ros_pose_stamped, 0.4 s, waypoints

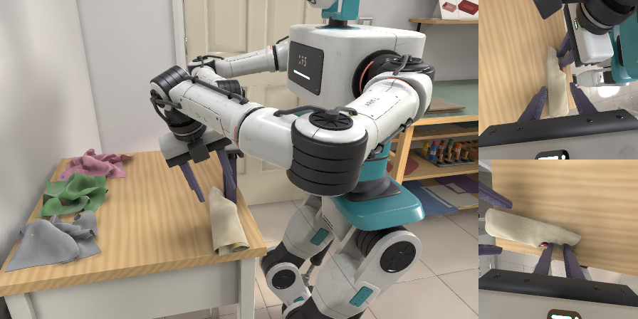R 328 32 818, 0 14 -99, 2 -99 -14, 28. L 378 125 896, -30 -25 -92, -95 -1 31, 60. Base. Camera 471 790 1270, -19 -89 -41, -98 21 0
right_pose: {position: {x: 0.3285, y: 0.0318, z: 0.8181}, orientation: {x: -0.997, y: -0.008, z: -0.002, w: 0.070}}
right_gripper: {position: 0.0278}
left_pose: {position: {x: 0.3779, y: 0.1246, z: 0.8961}, orientation: {x: 0.710, y: -0.676, z: -0.024, w: 0.196}}
left_gripper: {position: 0.0602}
base: {forward: 0.0000, left: 0.0000, turn_left: 0.000}

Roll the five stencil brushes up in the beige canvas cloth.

right_pose: {position: {x: 0.3281, y: 0.0346, z: 0.8123}, orientation: {x: -0.998, y: -0.008, z: 0.002, w: 0.067}}
right_gripper: {position: 0.0377}
left_pose: {position: {x: 0.3785, y: 0.1245, z: 0.8960}, orientation: {x: 0.710, y: -0.676, z: -0.024, w: 0.196}}
base: {forward: -0.0001, left: 0.0000, turn_left: 0.000}
